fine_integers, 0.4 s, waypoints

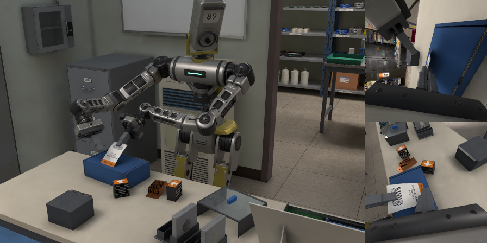R 597 -181 148, 18 68 -71, 97 -25 0, 0. L 510 -148 140, 86 -7 -50, -50 4 -87, 0. Base. Camera 1736 913 791, -81 -49 -32, -51 86 -1
59714,-18144,14834,-20083,-15507,-8359,0,51004,-14751,14043,-15313,16571,-9560,0,0,0,0

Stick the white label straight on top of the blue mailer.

58172,-15919,10947,-20074,-15497,-8372,0,49782,-14715,10480,-15306,16579,-9565,8,-2,-1,-1
